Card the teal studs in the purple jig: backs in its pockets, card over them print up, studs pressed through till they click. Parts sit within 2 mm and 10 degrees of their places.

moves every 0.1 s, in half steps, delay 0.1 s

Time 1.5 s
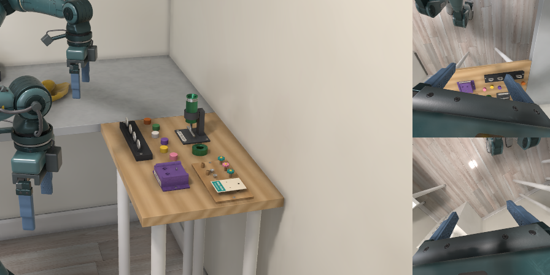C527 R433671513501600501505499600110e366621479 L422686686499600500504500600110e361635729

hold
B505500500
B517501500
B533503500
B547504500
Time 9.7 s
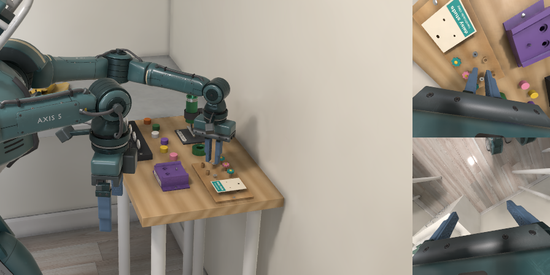C527 R466671514501600501505499600110e399622480 L515737684500600501408499540017e444676708

hold
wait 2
L500498512500504500500
L502496524500510500500
L502496532500514500500
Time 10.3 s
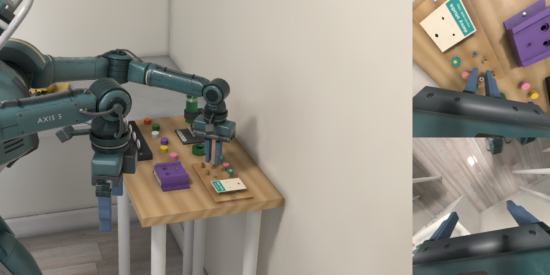C527 R466671514501600501505499600110e399622480 L515737686500600501409499542017e444676709

L503496530500514500500
L503502523500510500500
L502506513
hold
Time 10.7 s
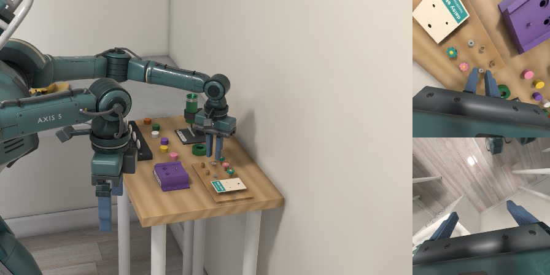C527 R466671514501600501505499600110e399622480 L516737691500600501413499549017e443675709

L500502500
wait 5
L498500499
hold
hold
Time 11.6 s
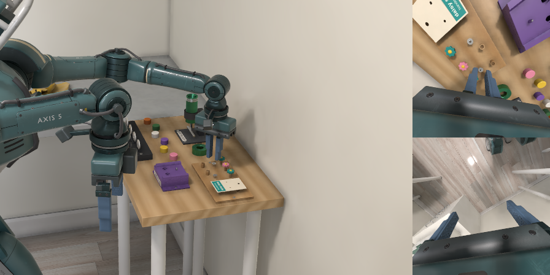C527 R466671514501600501505499600110e399622480 L515737692500600501413499549017e443676709

hold
L500518500
L500532500e499506497
L500532500
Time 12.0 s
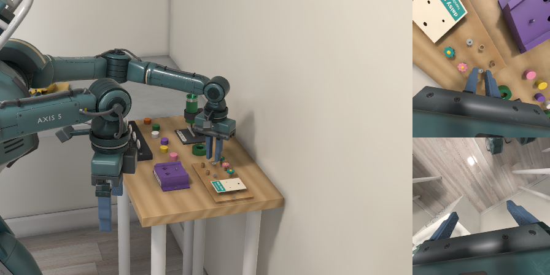C527 R465671514501600501505499600110e399622480 L515741692500600501413499549017e443677709

L502516501499500497500
L500508500
hold
hold
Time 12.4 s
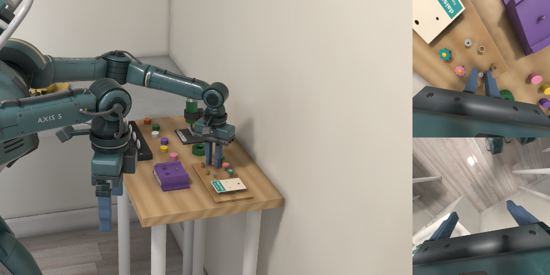C527 R466671514501600501505499600110e399622480 L515743692501600501413500549017e443677709

hold
L500500500500500500490
hold
hold
hold
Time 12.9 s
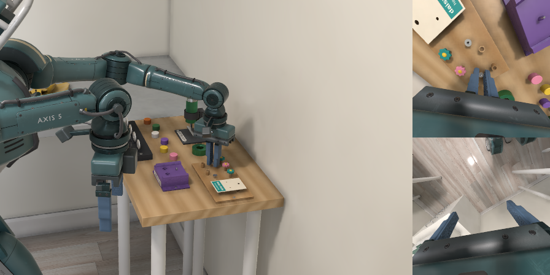C527 R466671514501600501505499600110e399622480 L515743692501600501413500549011e443677709

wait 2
L500480500
L497462498500498500500
L478452489500486500500
L455458478500472500500
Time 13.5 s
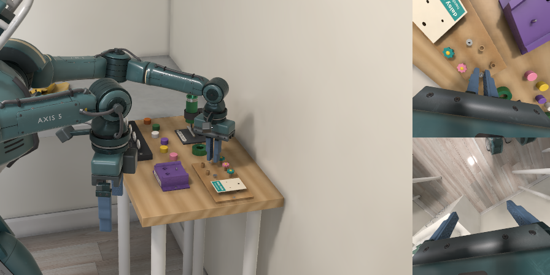C527 R466671514501600501505499600110e399622480 L514737691501600501411500546011e441675711

L437474470500456500500
L425490462500444500500
L421500458499440502500
L421500458499440502500e462496529
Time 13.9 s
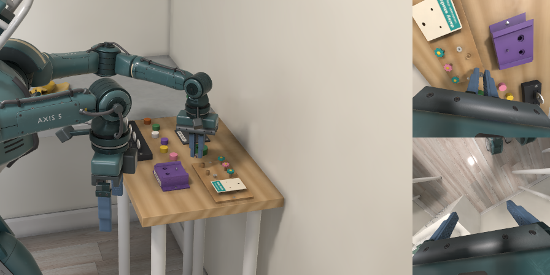C527 R466671514501600501505499600110e399622480 L501734685501600501401501516011e435674717

L423502461499442502500e463492527
L428502464500446500500
L445506472500458500500
L461510479499472502500
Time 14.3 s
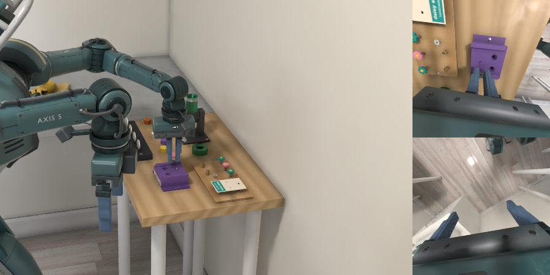C527 R465671514501600501505499600110e399622480 L484734676501600502403501474011e426674724

L481516489497486501500
L493516496
L498512499
hold
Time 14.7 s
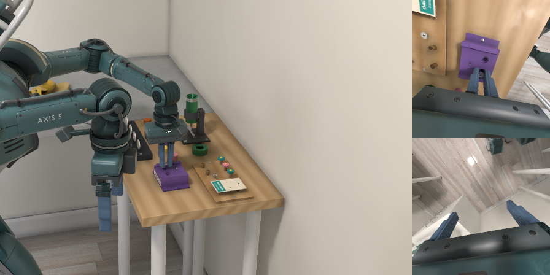C527 R466671514501600501505499600110e399622480 L481737675500600500405500468011e425674724

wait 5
L499502497
L498506496
L498508496
hold
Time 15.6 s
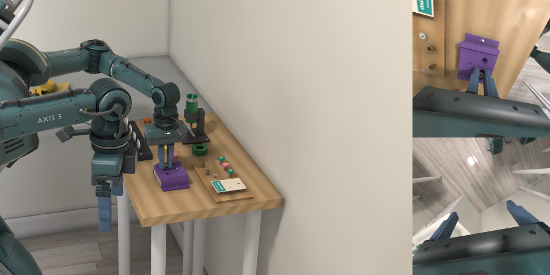C527 R466671514501600501505499600110e399622480 L481738674500600500405501469011e425675724

L500502500
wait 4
L500502500
hold
L500504500
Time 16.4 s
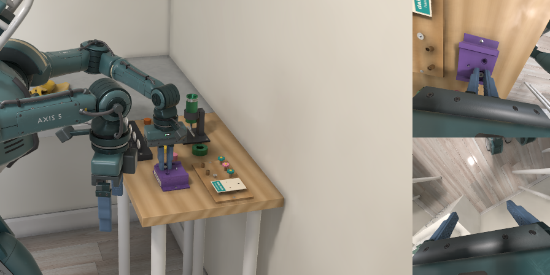C527 R466671514501600501505499600110e399622480 L481739674500600500405501469011e425675724

hold
hold
L501502503
hold
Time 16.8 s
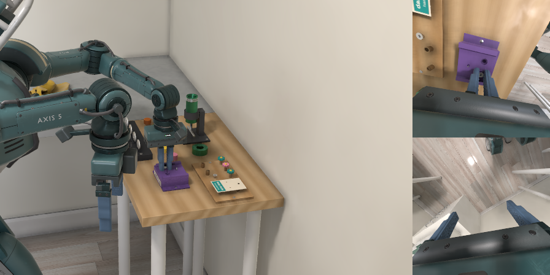C527 R466671514501600501505499600110e399622480 L481739674500600500405501469011e426675724

L500502500
hold
hold
L500502500500500500510
L500502500500500500506
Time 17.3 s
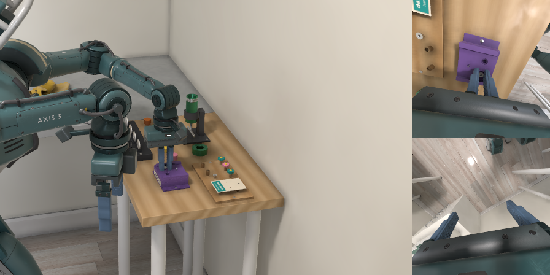C527 R465671514501600501505499600110e399622480 L481739674500600500405501469011e426675724

hold
hold
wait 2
L507486500
L521472501
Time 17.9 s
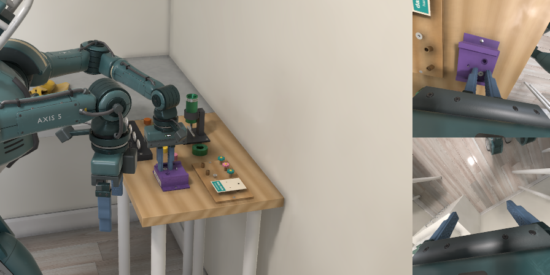C527 R465671514501600501505499600110e399622480 L481739674500600500405500469017e426675724

L553472501
L582486502
L600496504
L600498504e567498446
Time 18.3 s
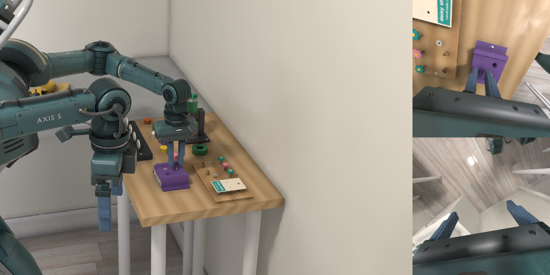C527 R465671514501600501505499600110e399622480 L491735674500600500405500469017e432675720

L593496504500500500500
L582498502
L562504502500500500500
L544510500
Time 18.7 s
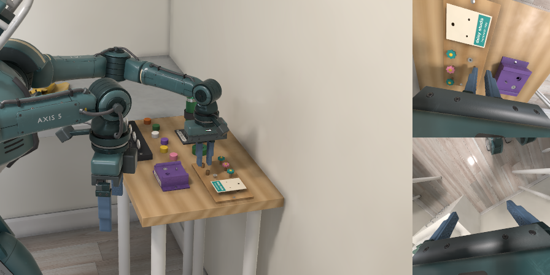C527 R466671514501600501505499600110e399622480 L510734675500600501405500468017e444675709

L522514502
L509518501
hold
hold
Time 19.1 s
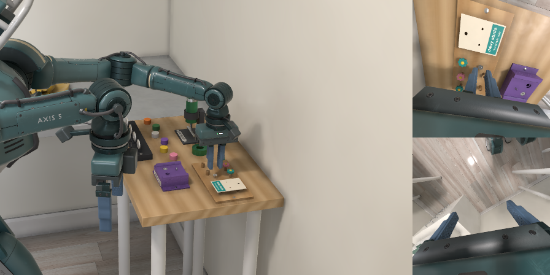C527 R466671514501600501505499600110e399622480 L516737675500600501405500469017e448677704

L500500500
hold
hold
L500518500
L503532499
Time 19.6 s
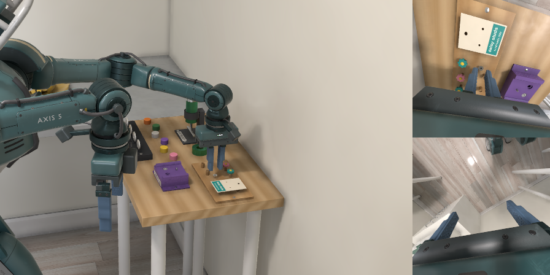C527 R465671514501600501505499600110e399622480 L516738675500600501405501468017e447677704

L503532499
L500518500
hold
hold
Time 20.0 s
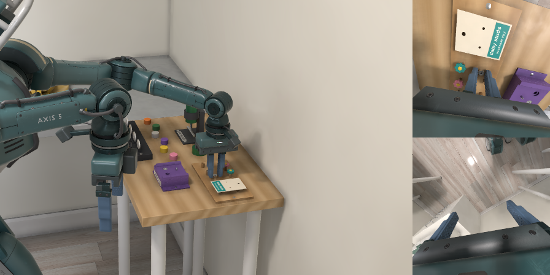C527 R465671514501600501505499600110e399622480 L517743675500600501405500469017e448679703

hold
L500500500500500500490
hold
hold
hold
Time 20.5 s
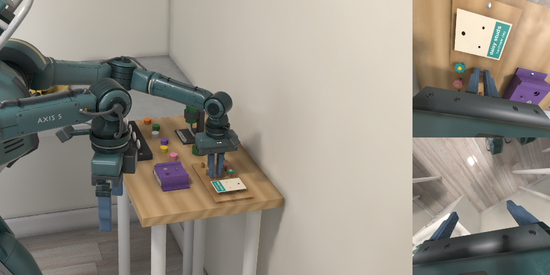C527 R466671514501600501505499600110e399622480 L517743675500600501405500469011e448679703

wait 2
L500478500
L497458498
L469452493
L436462486e466484545
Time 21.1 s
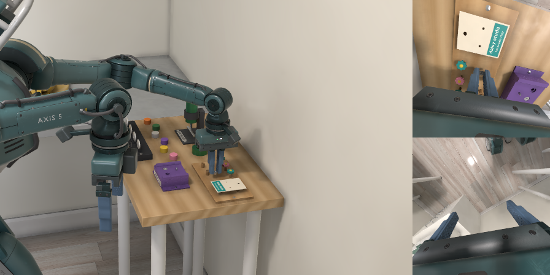C527 R466671514501600501505499600110e399622480 L516738675500600501405501468011e446677705

L412478483e454488554
L401492479e448494553
L401502479e449496547
L409502481
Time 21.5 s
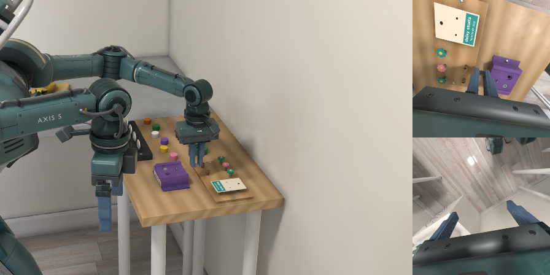C527 R465671514501600501505499600110e399622480 L500734672500600501405501469011e438675714

L428506485
L449510488502500501500
L472516493
L489518498
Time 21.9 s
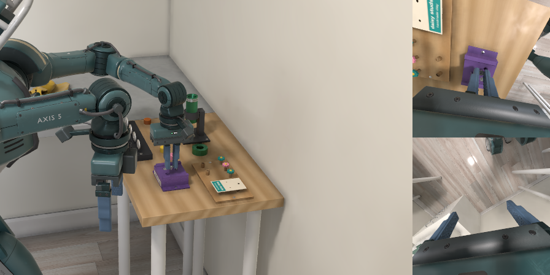C527 R465671514501600501505499600110e399622480 L484735668500600501405500469011e431675721

L497514501
L500506500
hold
hold
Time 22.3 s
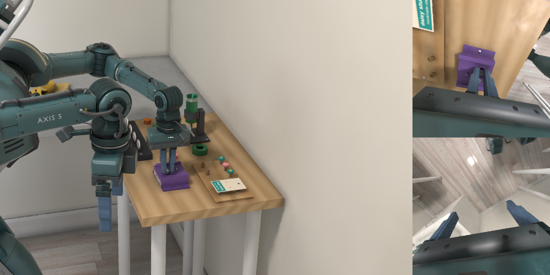C527 R466671514501600501505499600110e399622480 L483737668500600501405500469011e430676721

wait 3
L500504500
L500508500
L500510500
L500506500
L500504500
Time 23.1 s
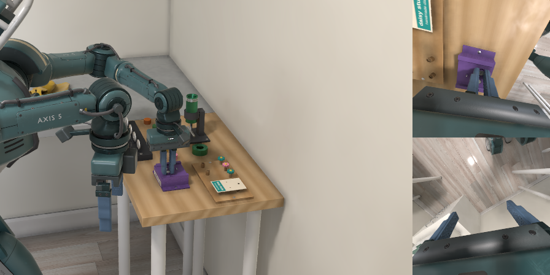C527 R466671514501600501505499600110e399622480 L483739668500600501405500469011e430676720

L501502498
hold
L500502500
hold
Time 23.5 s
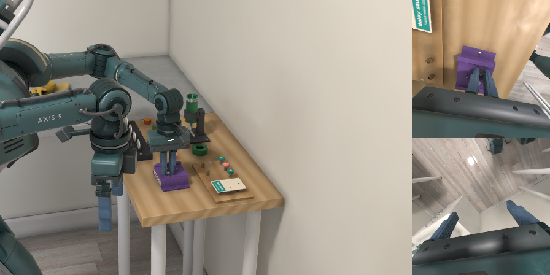C527 R465671514501600501505499600110e399622480 L483739668500600501405500469011e431677720

hold
L499500502500500500510
L499500502500500500506
hold
hold
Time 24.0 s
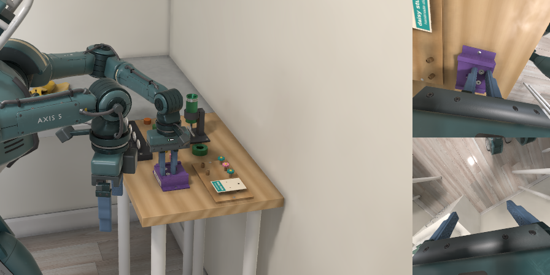C527 R466671514501600501505499600110e399622480 L483739668500600501405500469017e430677720

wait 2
L505486499500504500500
L512472495500512500540
L527474490500530500540
L538486487500550500540
